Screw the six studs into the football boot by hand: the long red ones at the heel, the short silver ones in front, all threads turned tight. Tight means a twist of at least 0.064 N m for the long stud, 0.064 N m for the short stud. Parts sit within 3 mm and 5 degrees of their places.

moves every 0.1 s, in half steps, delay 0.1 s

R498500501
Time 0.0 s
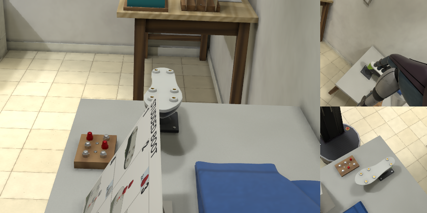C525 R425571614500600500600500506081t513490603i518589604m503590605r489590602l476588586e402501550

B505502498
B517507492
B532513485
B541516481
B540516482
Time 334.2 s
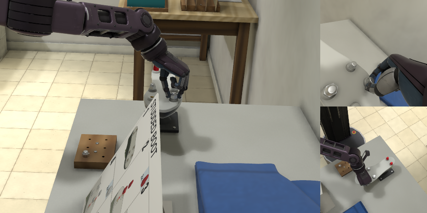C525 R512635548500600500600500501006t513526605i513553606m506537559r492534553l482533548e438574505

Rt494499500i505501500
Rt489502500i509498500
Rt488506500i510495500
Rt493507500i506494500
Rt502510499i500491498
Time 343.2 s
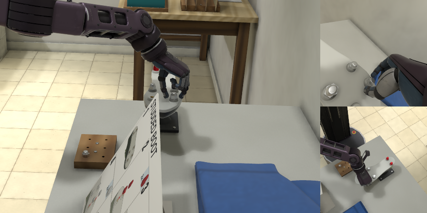C525 R513635548500600500600500502014t512520604i513557605m505537562r492534555l482533550e439575505

R498498501500468500500
R498498501499470498500
R499498503499480498500
hold
R499498503
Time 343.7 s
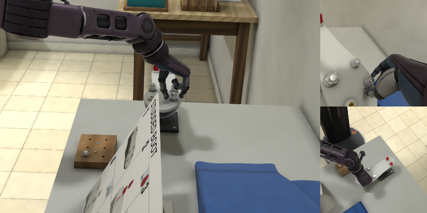C525 R513635548501600500597499524014t512520604i513557605m505536563r492534555l482533550e437575503

hold
Rt500501500
Rt500505500i500497500
hold
Rt500504500i500497500
Rt500504500i500497500
Rt500504500i500497500
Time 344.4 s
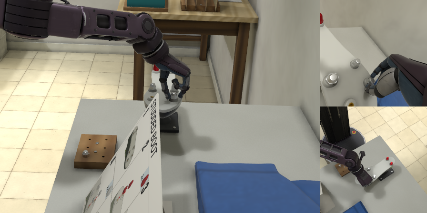C525 R513635548501600500597499524008t513525604i513555605m505536562r492534555l482533550e437575503

Rt500499500i500496500
Ri500496500
Ri500496501
Rt500505499i500498499
Rt501511497i501493497m500500498r500500498l500500499
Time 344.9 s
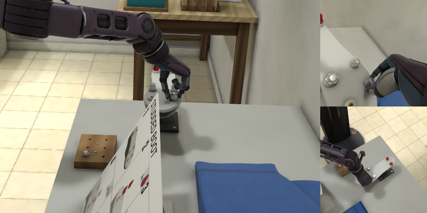C525 R513635548501600500597499523007t513524605i513551606m505536562r492534555l482533550e437575503

Rt501516496i502488495m500500497l501500498
Rt501515495i502487495r500500497
Rm500500497l501500498
Rm500500497r500500498l501500498
Rr500500498
Rm500500497r500500498l500500498
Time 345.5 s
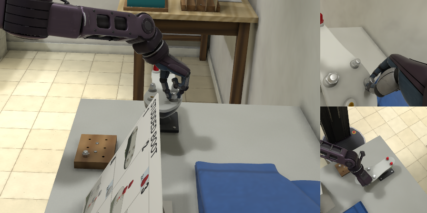C525 R513635548501600500597499523004t513527604i513550605m505537558r492534552l483533547e437575503

hold
R499498503500504500500m500500497r499500498l500500498
R499498503500514500500
R499498503500526500500m500500498r500500498l500501498
R499498503500532500500
R498498501500532500500
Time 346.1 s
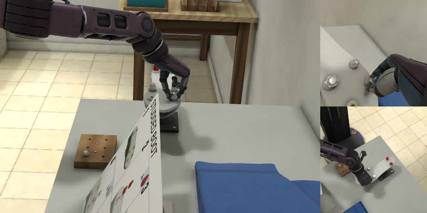C525 R513635548501600500599499515004t512527604i513550605m505537554r492534549l482533545e438575504

R498498501500532500500t503514496m500501499r500501499l500501499
R498498501500532500500
R498498501498534501500t505515496
R498498501498534501500
R498498501500534500500t507515495i502489496r499501499l500501500
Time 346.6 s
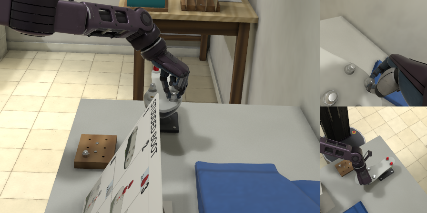C525 R513635548500600500599500487004t509527604i513550605m505538553r492535548l482534543e440575507

R496498501500532500500
R496498501500534500500
R498498501498532501500
R498498501500524500500t510514495r500501500
R496498501499516498500
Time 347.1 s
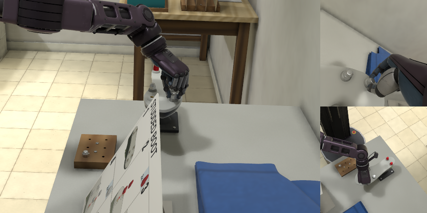C525 R513635548500600500592500460004t508528604i514550605m505538553r491536547l482535543e442575512

R498498501499512498500
R498498501498512501500
R496498501500512500500t511515495
R496498501500510500500
R496498501500506500500
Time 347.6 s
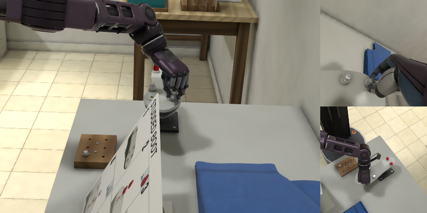C525 R513635548500600500586500449004t508527604i514550605m505538553r491536547l482535543e443575515

R496498501500498500500
hold
hold
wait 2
R498494501t508511497i500492497
R498486501t503503499i500498499
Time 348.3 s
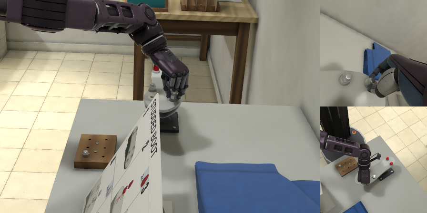C525 R513635548501600500586499449004t508528604i515550605m505538553r491536547l482535543e443575515

R496470501t500499500i500501500
R494452500t500497500i500503500e499446503
R476446498500492500500t499494500i500506500e488432483
R456450490500482500500t501492501i499508501m500499504r500500503l500500502e473440455
R429472481500472500500t503494501m500500505r500498505l501498504
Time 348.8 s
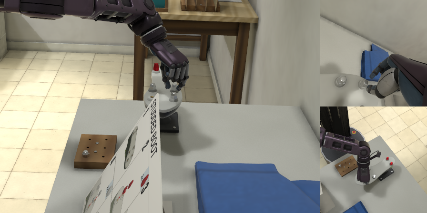C525 R511628548501600500587499450008t509525604i514553605m505538553r491536547l482535543e442567514

R411494473500464500500i499504500m500500505r500499503l501497504
R402508472498460501500t503498500i499502500m500500505r500498504l501498504
R401514472499458503500m500500504r500499504l500500502
R403518473499458503500m500499504l500500502
R403526473501458502500m500500502
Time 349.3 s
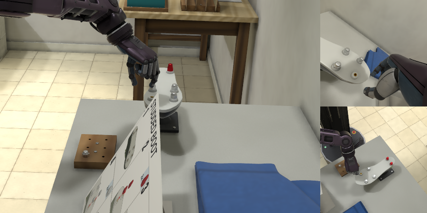C525 R491625541501600500597498478017t512519604i513560605m505537560r491534553l482533548e429563493

R410540475501460502500r500500501l500500501
R417554477501460502500l500500501
R429570481499460503500
R441578485500460500500
R454586489500460500500
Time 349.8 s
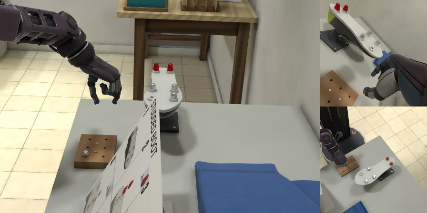C525 R470636535501600500599499512017t513518604i513560606m506537562r492534555l482533550e413570478

R461590491500458500500e466550483
R469582492501462502500e477544489
R476568492500468500500e480538492
R482550496500480500500e489530498
R487534498e490522497
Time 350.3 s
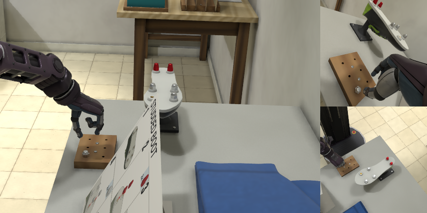C525 R461657532500600500590500544018t513518604i513560606m506537562r492534555l482533550e406581474

R494516500e495510498
R498504501e498506501
hold
hold
hold
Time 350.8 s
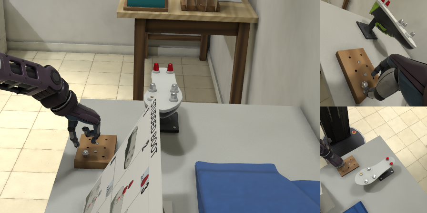C525 R459661532500600500588500547018t513518604i513560606m506537562r492534555l482533550e405584474

hold
hold
R501500502
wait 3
R500510500500498500500
R500522500
R500530500500496500500
R500530500
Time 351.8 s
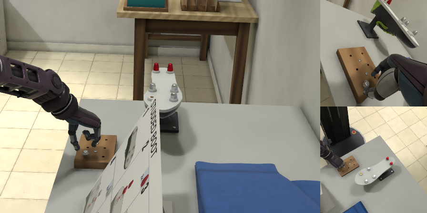C525 R460664531500600500588500548018t513518604i513560606m506537562r492534555l482533550e405585474

R500524500500496500500
R500516500498496501500
hold
hold
R498502501500500500500t500505500i500495500
hold
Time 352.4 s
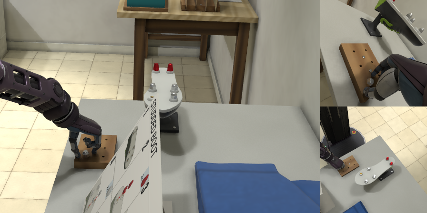C525 R460668531500600500586500550017t513518604i513560605m506537562r492534555l482533550e407587475

Ri500494500
Rt500504500i500493500
Rt500504500i501493500
Ri501492499
Rt500504500i501491499
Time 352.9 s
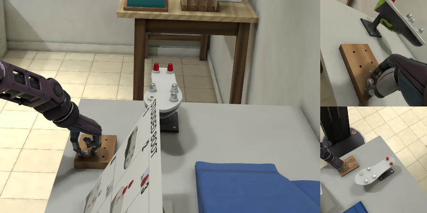C525 R460668531500600500586500551009t513525604i512555606m506537562r492534555l482533550e407587475

Rt500499500i501492499
Rt500502499i501496499
Rt500507498i501492497m500500499r500500499l501500499
Rt501511497i501491497m500500497r500500497l501500498
hold
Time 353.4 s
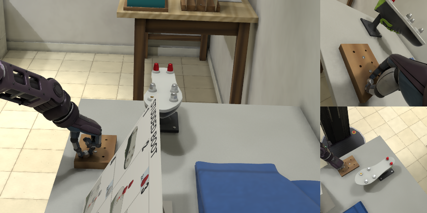C525 R460668531500600500586500551006t513525604i513550606m506537562r492534555l482533550e406587475

R498502501m500500497l501500498
Rm500500497r500500498l500500498
Ri502491497r500500498
hold
R498496501m500500497r500500498l500500498
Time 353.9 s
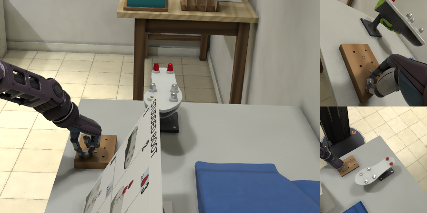C525 R460668531500600500586500550005t513526604i513550606m506537557r492534551l482533546e407587475

R498486501
R499468503500502500500
R499448503500508500500m500500498r500501498l500501498
R504426505500514500500
R511406507500518500500
